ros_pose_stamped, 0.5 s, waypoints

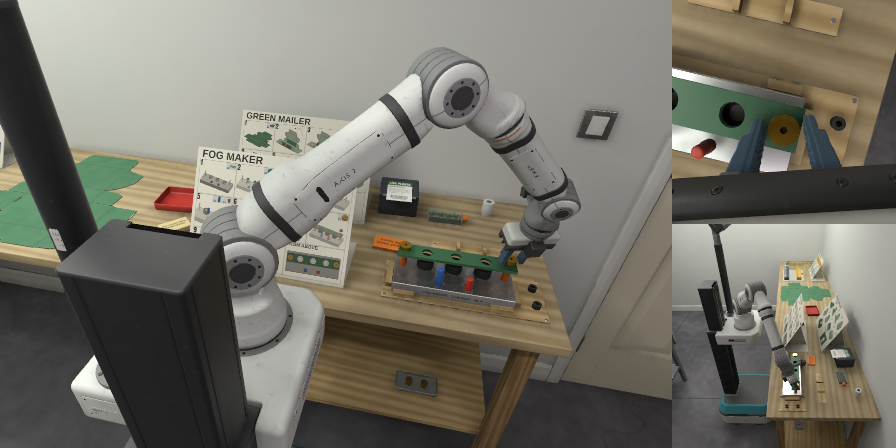R 419 -519 103, 31 10 -95, 31 -95 0, 36. Base. Camera -433 -248 734, 81 15 -57, 20 -98 3
pose: {position: {x: 0.4186, y: -0.5192, z: 0.1030}, orientation: {x: -0.974, y: -0.155, z: -0.163, w: 0.024}}
gripper: {position: 0.0365}
base: {forward: 0.0000, left: 0.0000, turn_left: 0.000}

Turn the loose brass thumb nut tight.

pose: {position: {x: 0.4197, y: -0.5200, z: 0.1022}, orientation: {x: -0.825, y: -0.565, z: -0.012, w: 0.008}}
base: {forward: 0.0001, left: 0.0000, turn_left: 0.000}
